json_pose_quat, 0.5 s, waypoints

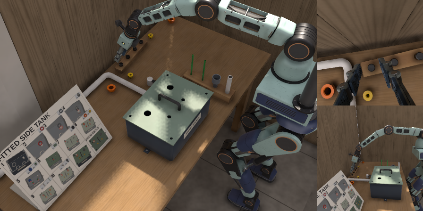R 798 138 96, 39 4 -92, 10 -99 0, 44. Base. Camera -113 1114 1324, 36 -52 -78, -82 -57 -1
{"arm": {"position": [0.798, 0.138, 0.096], "rotation": [0.011, -0.978, -0.049, -0.201], "gripper": 0.044}, "base": [0.000, 0.000, 0.000]}

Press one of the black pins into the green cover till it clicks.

{"arm": {"position": [0.799, 0.140, 0.052], "gripper": 0.036}}
